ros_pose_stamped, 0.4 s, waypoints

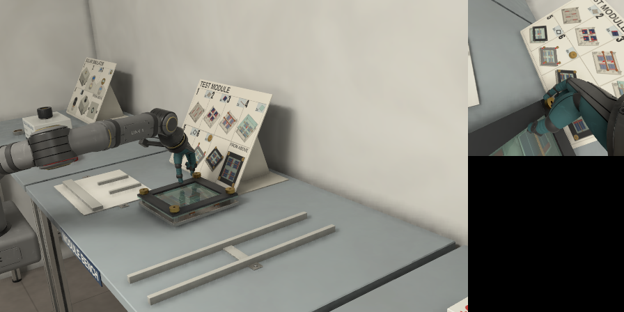R 615 -41 52, 0 0 -100, 86 51 0, 36, tips 13 5 105, 14 70 106, 5 36 62. Base. Camera -25 -1369 565, 49 82 -30, 84 -54 -8
pose: {position: {x: 0.6148, y: -0.0407, z: 0.0515}, orientation: {x: 0.496, y: 0.868, z: 0.000, w: 0.000}}
gripper: {position: 0.0357}
thumb: {thumb_x: 0.0125, thumb_y: 0.0047, thumb_z: 0.1049}
index: {index_x: 0.0142, index_y: 0.0698, index_z: 0.1060}
middle: {middle_x: 0.0053, middle_y: 0.0362, middle_z: 0.0619}
base: {forward: 0.0000, left: 0.0000, turn_left: 0.000}

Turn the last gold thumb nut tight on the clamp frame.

pose: {position: {x: 0.6277, y: -0.0615, z: 0.0509}, orientation: {x: 0.498, y: 0.867, z: 0.000, w: 0.001}}
gripper: {position: 0.0388}
thumb: {thumb_x: 0.0126, thumb_y: 0.0046, thumb_z: 0.1049}
index: {index_x: 0.0112, index_y: 0.0760, index_z: 0.1046}
middle: {middle_x: 0.0053, middle_y: 0.0367, middle_z: 0.0618}
base: {forward: 0.0002, left: -0.0002, turn_left: -0.001}
